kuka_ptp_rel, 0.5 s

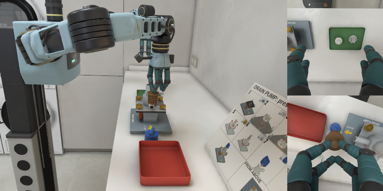R joints 109 45 -99 104 104 -90 -49, 462 -164 224, 0 1 -100, -28 96 1, 9, tips 19 -13 130, 19 12 131, -19 5 129, -19 -5 129. L joints 105 64 -84 110 104 -106 -41, 428 270 278, 0 0 -100, -1 100 0, 112, tips 19 66 131, 19 -66 131, -19 -66 131, -19 66 131. Torso joints 807. Base. Camera 377 -920 463, 4 94 -34, 100 -3 4

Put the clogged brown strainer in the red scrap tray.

R: PTP_REL {A1 -4.99, A2 18.31, A3 -4.07, A4 1.67, A5 -8.25, A6 3.99, A7 -7.10}
R: GRIP(0.0)
L: PTP_REL {A1 0.01, A2 -0.03, A3 0.01, A4 -0.08, A5 0.01, A6 -0.03, A7 -0.05}
